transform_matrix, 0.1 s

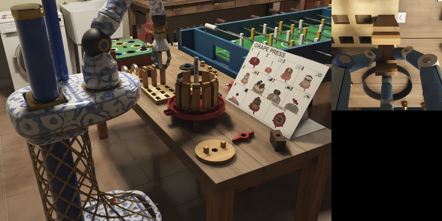R 448 233 118, 0 0 -100, 55 84 0, 22, tips 0 -18 147, 17 9 147, -17 10 148. Base. Camera -315 -1265 707, 41 79 -45, 88 -48 -4
matrix: -0.838 0.545 -0.003 0.448 0.545 0.838 0.001 0.233 0.003 0.000 -1.000 0.118; gripper: 0.022; thumb: 0.000 -0.018 0.147; index: 0.017 0.009 0.147; middle: -0.017 0.010 0.148
base: 0.000 0.000 0.000

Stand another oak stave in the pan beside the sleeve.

gripper: 0.006; thumb: 0.000 -0.016 0.146; index: 0.011 0.008 0.146; middle: -0.013 0.008 0.147
